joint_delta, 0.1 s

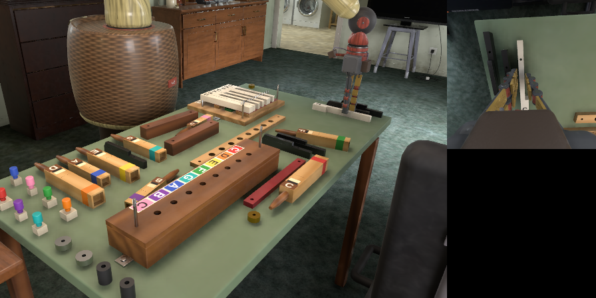R joints -7 63 19 45 0 53 22, 817 91 33, 1 0 -100, -27 -96 0, 19. Torso joints 265. Base. Camera 853 -1209 468, -31 84 -44, 93 36 3

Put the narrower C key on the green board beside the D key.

R500500500500500500500489 B500500500
